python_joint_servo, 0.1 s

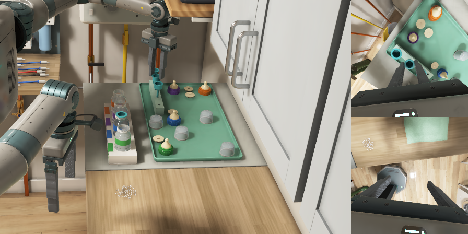R joints 93 63 -81 144 100 -96 82, 375 -280 183, 0 0 -100, 0 -100 0, 128. L joints 82 82 -83 103 -91 88 -95, 488 569 109, 0 0 -100, 90 -44 0, 35. Torso joints 774. Base. Camera 716 -1343 1052, -6 86 -51, 99 12 8
right.servo_j([1.617, 1.104, -1.414, 2.518, 1.745, -1.668, 1.425])
right.gripper.move(0.128)
left.servo_j([1.424, 1.435, -1.457, 1.804, -1.596, 1.544, -1.654])
left.gripper.move(0.035)
torso.move(0.774)
base.move(0.000, 0.000, 0.000)

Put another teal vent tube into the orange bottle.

left.servo_j([1.479, 1.437, -1.409, 1.824, -1.564, 1.642, -1.636])
left.gripper.move(0.032)
